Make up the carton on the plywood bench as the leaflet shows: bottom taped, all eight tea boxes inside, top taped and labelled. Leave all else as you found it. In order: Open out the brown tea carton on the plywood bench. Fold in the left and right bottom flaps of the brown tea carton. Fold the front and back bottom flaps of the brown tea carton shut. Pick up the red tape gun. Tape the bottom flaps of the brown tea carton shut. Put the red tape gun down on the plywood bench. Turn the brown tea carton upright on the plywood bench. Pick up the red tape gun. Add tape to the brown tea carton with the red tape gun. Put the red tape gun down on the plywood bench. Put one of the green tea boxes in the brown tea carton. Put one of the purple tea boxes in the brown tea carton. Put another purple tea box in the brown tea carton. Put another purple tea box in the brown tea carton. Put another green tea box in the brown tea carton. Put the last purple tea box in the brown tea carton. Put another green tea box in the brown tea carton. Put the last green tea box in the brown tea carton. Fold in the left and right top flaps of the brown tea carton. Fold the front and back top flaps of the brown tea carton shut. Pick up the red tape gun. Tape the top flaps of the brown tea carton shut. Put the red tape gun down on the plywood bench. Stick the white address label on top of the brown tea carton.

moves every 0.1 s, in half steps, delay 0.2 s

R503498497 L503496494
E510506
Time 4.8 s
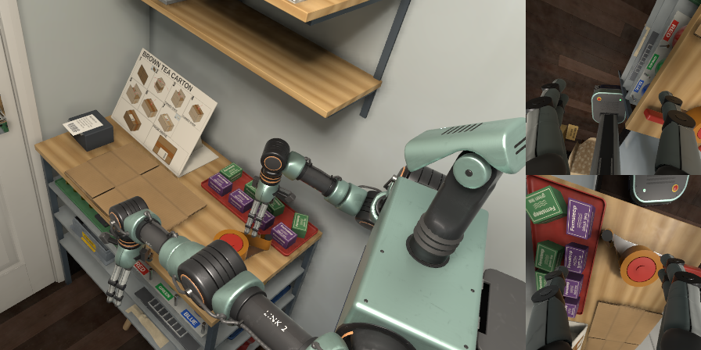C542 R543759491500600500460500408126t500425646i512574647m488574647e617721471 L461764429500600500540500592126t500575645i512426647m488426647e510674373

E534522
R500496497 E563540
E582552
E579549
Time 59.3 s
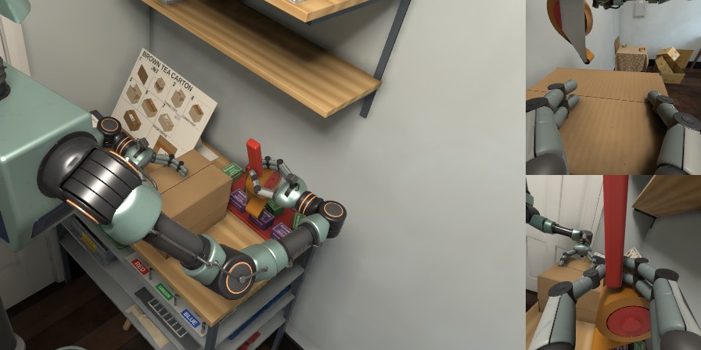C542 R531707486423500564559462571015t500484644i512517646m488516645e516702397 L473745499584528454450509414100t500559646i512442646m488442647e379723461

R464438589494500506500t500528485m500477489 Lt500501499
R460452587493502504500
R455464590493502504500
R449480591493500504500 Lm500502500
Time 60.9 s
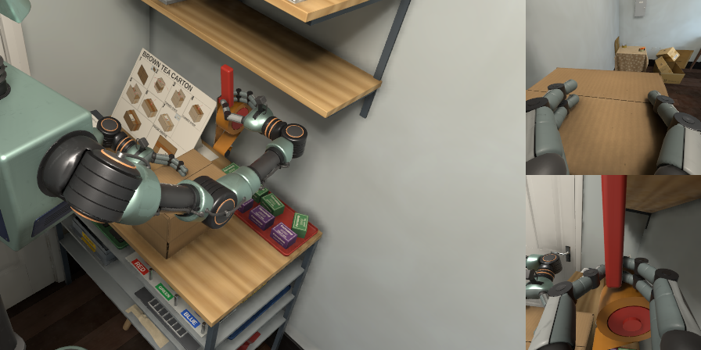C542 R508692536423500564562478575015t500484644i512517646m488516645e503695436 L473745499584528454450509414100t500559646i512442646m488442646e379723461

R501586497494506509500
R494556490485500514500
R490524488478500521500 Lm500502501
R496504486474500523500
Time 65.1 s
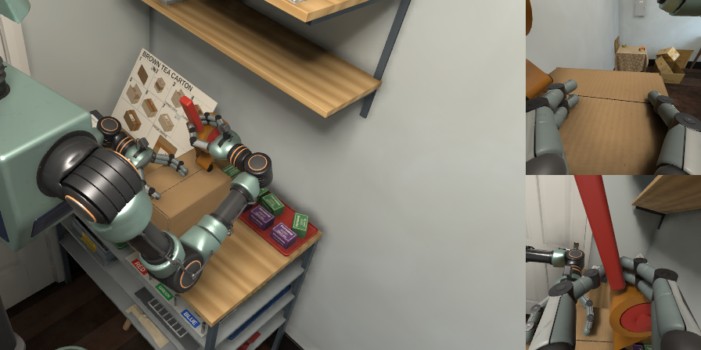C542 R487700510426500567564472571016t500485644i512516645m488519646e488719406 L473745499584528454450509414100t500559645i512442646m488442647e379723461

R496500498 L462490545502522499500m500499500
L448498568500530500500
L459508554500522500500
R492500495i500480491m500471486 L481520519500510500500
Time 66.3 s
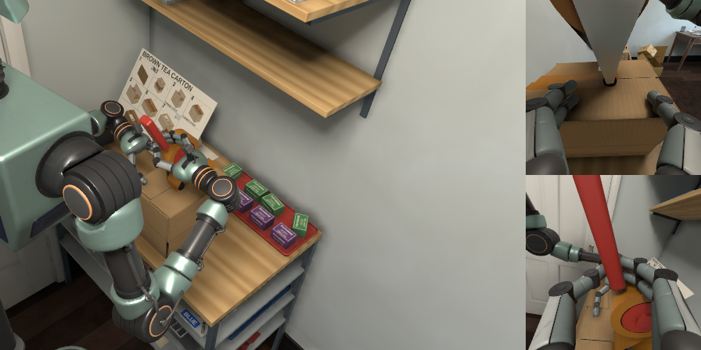C542 R467700486426500567564471571016t500485644i512516645m488520646e477723379 L464745510573528438434509425100t500558646i512442646m488441647e378719480

R445496431495494503500 Lt500501500
R451502437498492501500
R460528452514496489500 Lm500501500
R470550464530500476500
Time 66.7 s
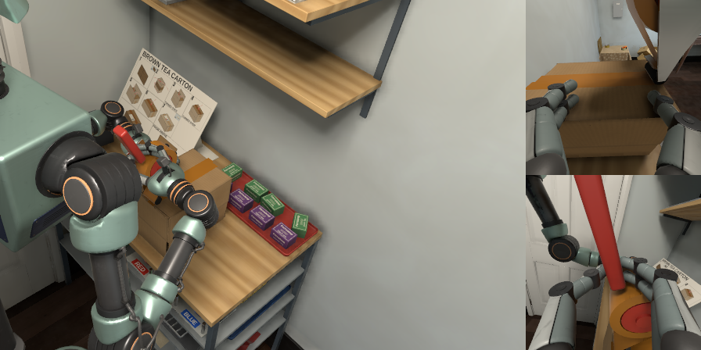C542 R454699471425501566564474573016t500485644i512516645m488520646e471720361 L464745510573528438434508425100t500559646i512442646m488442647e378718481

R477546474538502471500
R480530480537502469500 Lm500501500
R481522481537502469500
R480522480537502469500
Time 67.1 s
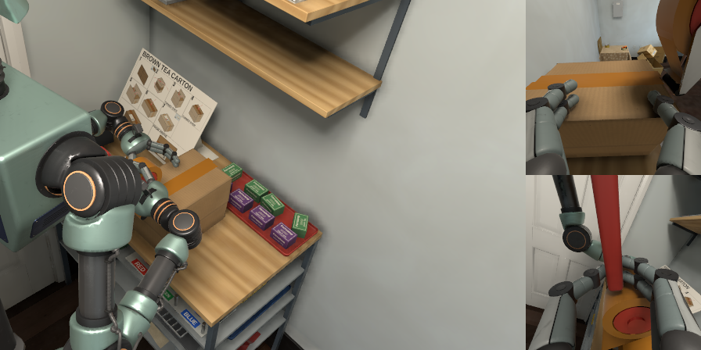C542 R447708462425500566558454567015t500484644i512517645m488517645e461716351 L464745510573528438434508425100t500559646i512442646m488442646e378719481

R483522480534502471500
R484518482531500474500i500478490m500475488 Lt500501499
R486516485527498476500
R486516485527500476500t500529484i500477490m500478489 Lt500502499
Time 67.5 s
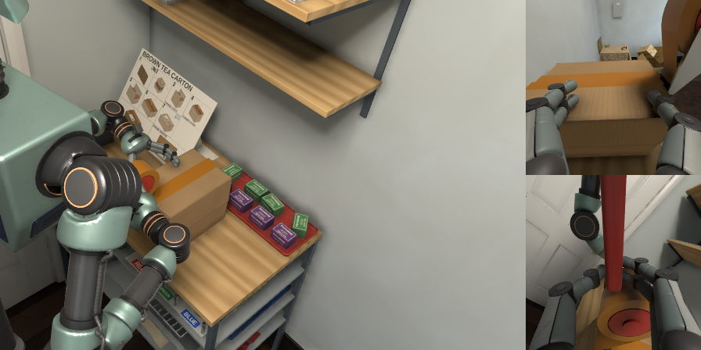C542 R443713458426498567547427550015t500484644i512517645m488516645e454713347 L464745510573528438434508425100t500559646i512442646m488442646e378718481

R486516485527500476500 Lt500502500
R488516484531500474500
R491514489535500469500 Lm500502501
R494512494536500468500m500481491
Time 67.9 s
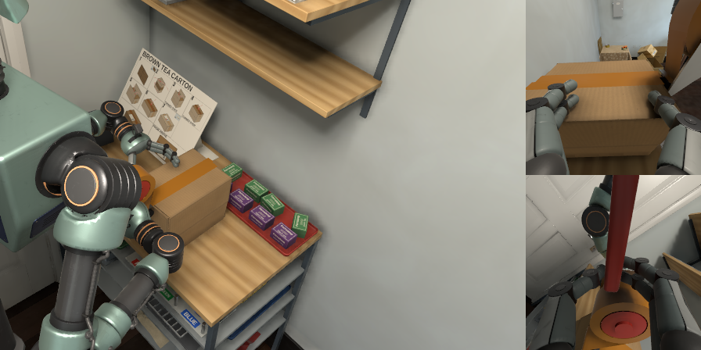C542 R441716455425498567536414538016t500483644i512518645m488514644e450711344 L464745510574528438434509425100t500559645i512442646m488442646e378719481

R499510498526500477500
R502510503i500473488m500483492
R504522507
R504534507 L499516498
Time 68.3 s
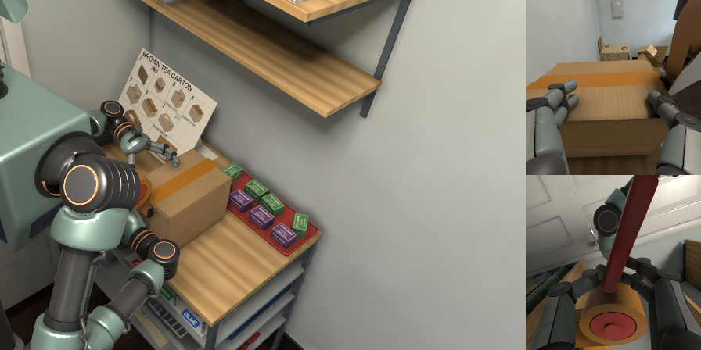C542 R438720452425498566518403517017t500482645i512520646m488512644e448710343 L464745510574528438434509425100t500558645i512442646m488442647e378719481

R504524507 Lt500503500
hold
Lt500503501
hold
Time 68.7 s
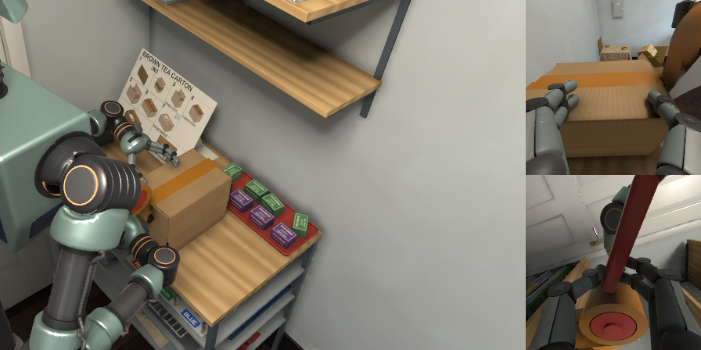C542 R438726452425498566518403517017t500482645i512520646m488513644e446710345 L464745510574528438434509425100t500559645i512442646m488442647e378719481

Lm500502500
R509490511500502500500t500531483i500472488m500484493 Lt500504500
R514482515494502506500
R516478518489500509500 Lt500504499
R517478520488500510500
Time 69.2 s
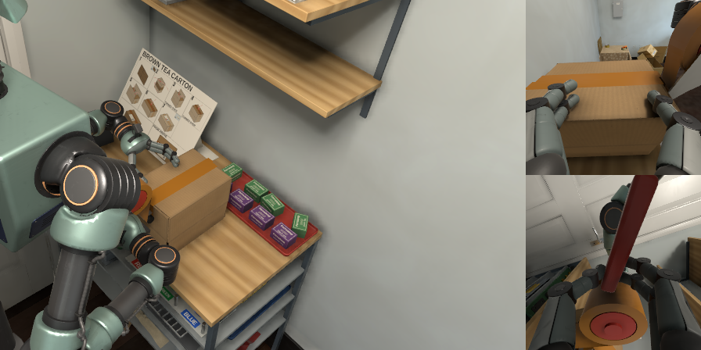C542 R439725452425498566520404520017t500482645i512520646m488513644e447711345 L464745510573528438434509425099t500558646i512442646m488442647e378718481

R523474528484500512500
R527468535482500513500
R531470537482500513500 Lm500501500
R530474536486502511500
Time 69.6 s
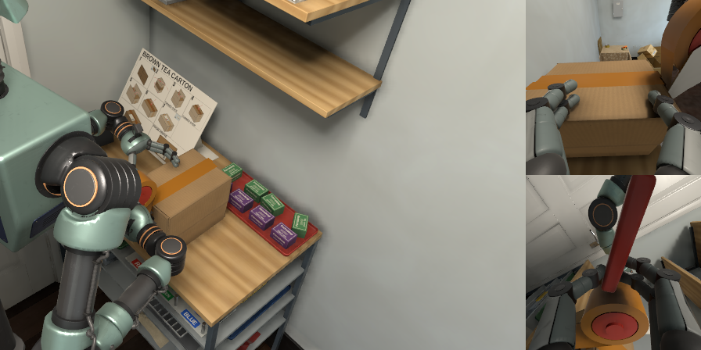C542 R442720457425499566530410533017t500482645i512520646m488513644e450713347 L464745510573528438434509425100t500559646i512442646m488443647e379718481

R520486525493502507500
R510496508 Lt500504499
R498506475502500499500i500471487m500485494
R493512443500500500500
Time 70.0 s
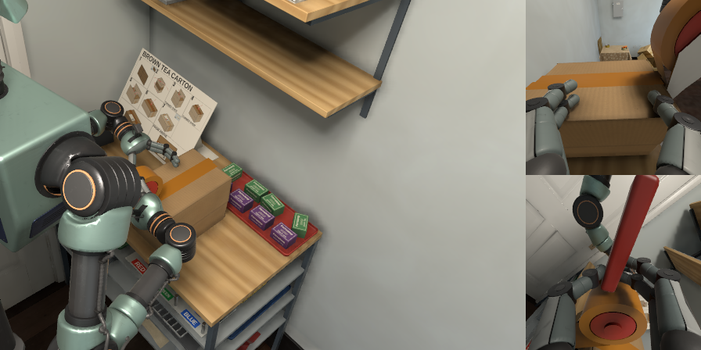C542 R447716462425499566538418542017t500482645i512521646m488513644e456716352 L464745510574528438434509425100t500559646i512442646m488442647e379718481

R503512427500502500500
R518508427500500500500t500531482i500473488m500483492
R537504432 Lm500500499
R546502442503500501500 Lt500503499m500500499
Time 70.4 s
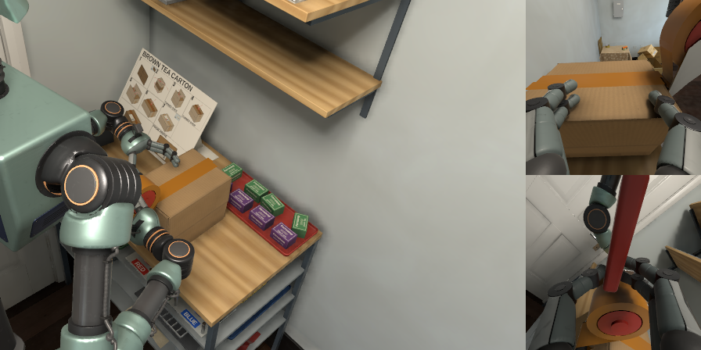C542 R447719450425500567540419544016t500483644i512519646m488514645e463708339 L464745511574528438434509425100t500560645i512442646m488443647e378719481

R534502467 Lm500499500
R511500491
Lt500502500m500499501
hold
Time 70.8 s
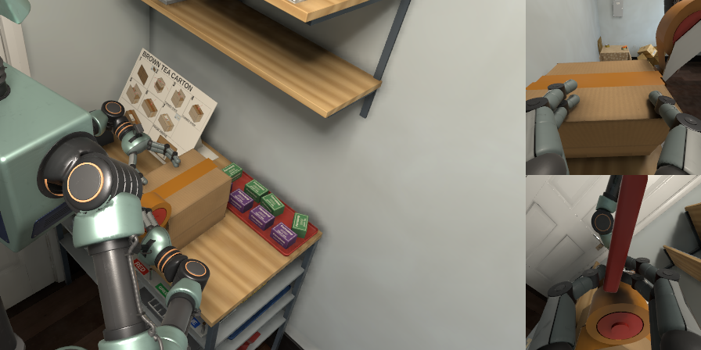C542 R455720440425499566540420544016t500483644i512519646m488514645e485691329 L465745510573528438434508425101t500560645i512442646m488443646e378718481

hold
hold
Lt500502500
hold
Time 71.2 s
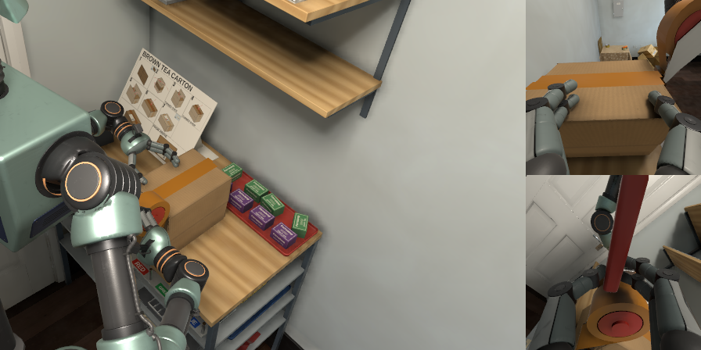C542 R454720440425499566540419544016t500483644i512519646m488514645e485691329 L464745510574528438434509425100t500559645i512442646m488442647e378719481

R509504492502500496500 L486504504503500501500t500502501
R528516473507500493500 L470482519498498504500
R546522468507500493500 L464468525488496507500
R556518476506500494500i500472487m500483493 L471468521478496509500t500499500
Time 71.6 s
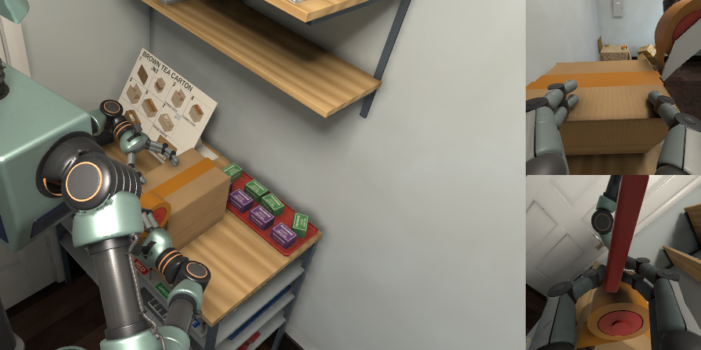C542 R456721439425499566539419543016t500483644i512519646m488514645e487690329 L462744511573528438434508425102t500560645i512442646m488441647e378719481

R560510493 L480478513470496512500t500498500
R565506506500500500500 L483484511466496514500
R569506516 L485488510465496515500
R567506524497500499500 L484490508465494515500
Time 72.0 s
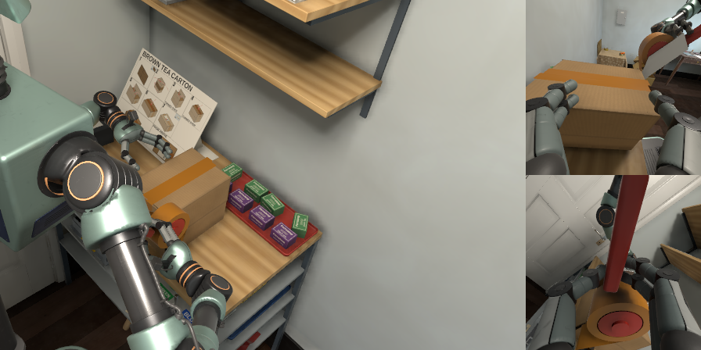C542 R469725435425499566537417541016t500483644i512519646m488514645e499682330 L457739516573523436437488423101t500560646i512442646m488442647e374718485

R562508532494498494500 L484488508465494515500
R556512536492496491500 L484488508466494517500
R553514542489494490500 L485488510465496515500
R552516548488494489500 L484490508466496514500
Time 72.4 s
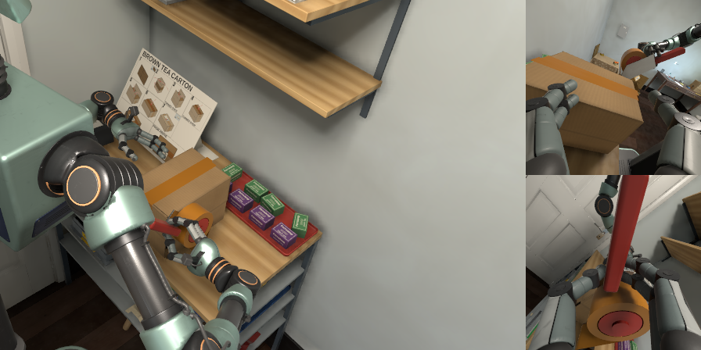C542 R483727440424502566536418544016t500483644i512519646m488514645e503686336 L455737518573516434442464427101t500560646i512442646m488442647e372717488

R551518551490494488500 L485490507466494514500
R550518549489494486500 L485490507466494517500
R552516548487494487500 L487490506466496517500
R553516550487494487500 L490492504467496519500
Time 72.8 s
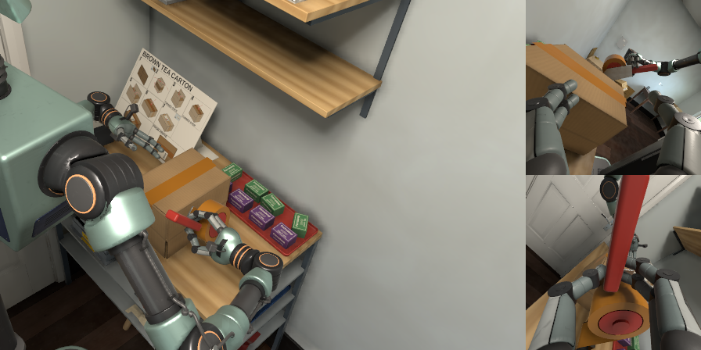C542 R496732451422515560527420554016t500483644i512519646m488514645e503698348 L452734520575506434452437439101t500560646i512442646m488442647e371716490

R553516550489494486500 L494496502468496520500
R553516550489494486500 L496498500470496524500
R550516546489494486500 L497500499470496524500
R552516548489494486500 L499500498470496524500
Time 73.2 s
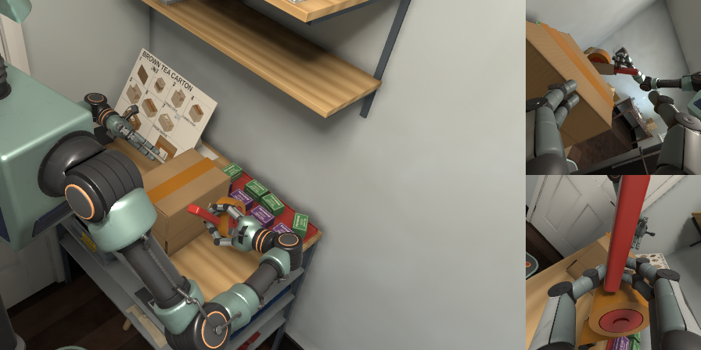C542 R508736462421528554517424563016t500484644i512519646m488515645e505707366 L451733521576502436465418456101t500560646i512442646m488442647e369716490

R545518545489494486500 L499498498470496524500
R536522539490494485500 L497498499470498524500
R522530527493492481500 L496498498469498522500
R503538512493490478500 L496498498470496524500
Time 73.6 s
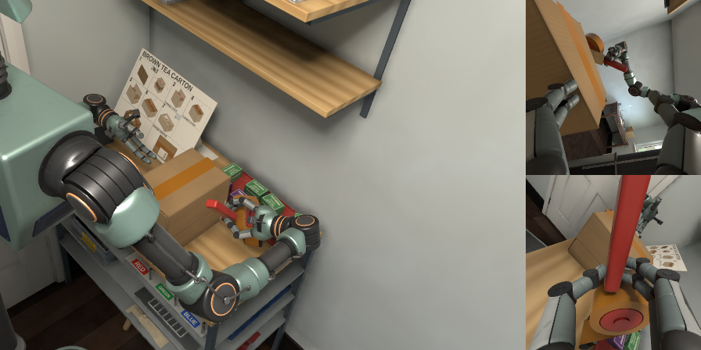C542 R519741472421539547507430571016t500484644i512519646m488515645e508709386 L451733521578501437482405476101t500560646i512442646m488442647e368717489

R489542502497488476500 L498498497470496524500
R483540496498488475500 L496500498470496524500
R483530496499492479500 L498498497477498517500
L497498499489500509500
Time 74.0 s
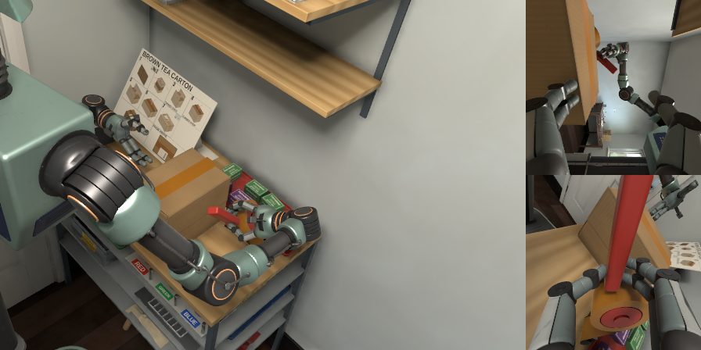C542 R521750474424551540493433574016t500484644i512519646m488515646e508709396 L451733521579501439498400495101t500560646i512442646m488442647e368718488

hold
R499498498
hold
hold
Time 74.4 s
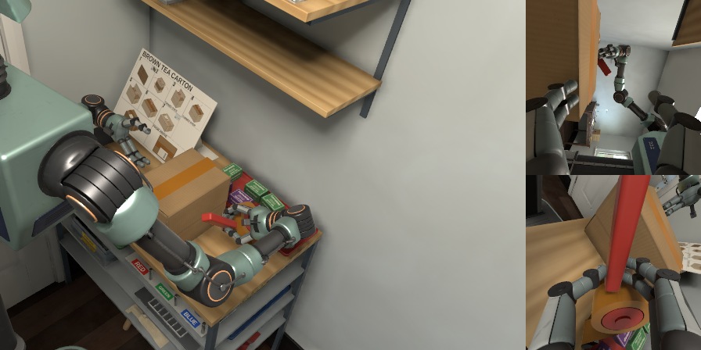C542 R519754474427558536485435574016t500484644i512519646m488515646e506711396 L451733521579502439507400506101t500560646i512442646m488442647e368718488

hold
R495496496 L493496497
hold
hold
Rt500529484i500471486
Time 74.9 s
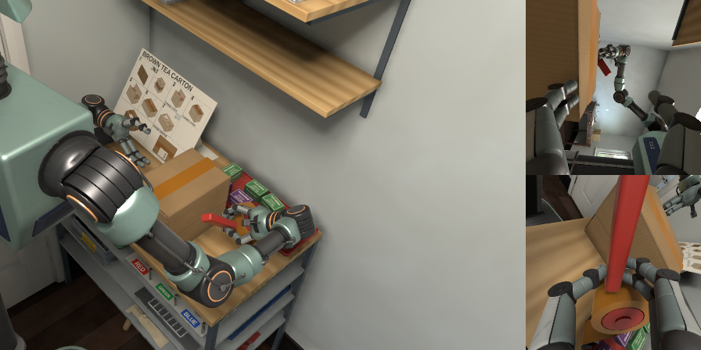C542 R519754474427558536485435574016t500484644i512519646m488515646e506711396 L451733521579502439506400506101t500560646i512442646m488442647e367718488

hold
R496498498501498497500 L499498498498498501500
R491506496499494491500 L499498498488498510500
R484516494498490482500 L498500497476498518500
R483520492498488478500 L497500499472496523500
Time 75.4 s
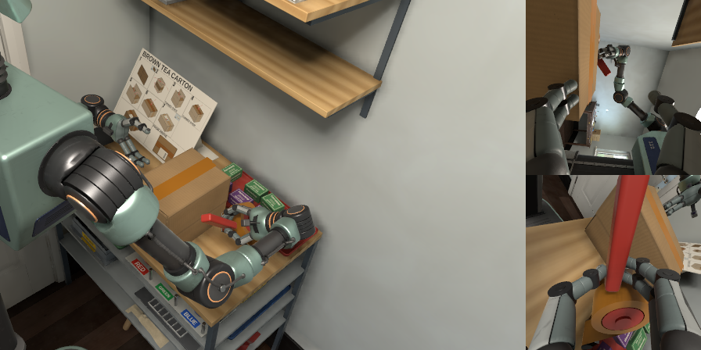C542 R519754474427559536484435574016t500484644i512519646m488515646e506711396 L451733521580502440507400506101t500560646i512442646m488442647e367718487

R483520492498488475500 L500502500472494527500
R485520491497488476500 L501504502473494529500
R486522490497488476500 L503506501475494528500
R487522491498488478500 L504508502476494529500
